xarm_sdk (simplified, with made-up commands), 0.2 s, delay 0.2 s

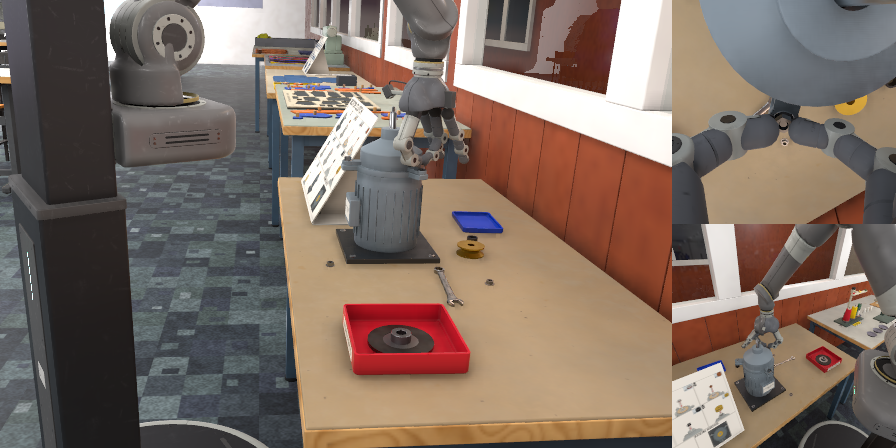R 565 -87 209, 0 0 -100, 98 21 0, 6, tips 0 -16 158, 30 114 166, 0 14 160, -30 114 165. Base. Camera -317 -1035 488, 55 77 -31, 82 -57 4
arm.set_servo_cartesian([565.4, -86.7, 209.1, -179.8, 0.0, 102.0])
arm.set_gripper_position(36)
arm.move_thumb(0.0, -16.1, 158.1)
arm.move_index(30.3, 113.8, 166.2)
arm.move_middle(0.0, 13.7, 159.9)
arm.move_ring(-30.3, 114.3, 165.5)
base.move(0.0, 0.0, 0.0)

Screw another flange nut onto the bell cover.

arm.set_servo_cartesian([565.5, -87.8, 209.0, -180.2, 0.0, 64.7])
arm.set_gripper_position(0)
arm.move_thumb(0.0, -13.5, 156.5)
arm.move_index(30.3, 110.3, 168.6)
arm.move_middle(0.0, 9.7, 157.9)
arm.move_ring(-30.3, 108.4, 169.4)
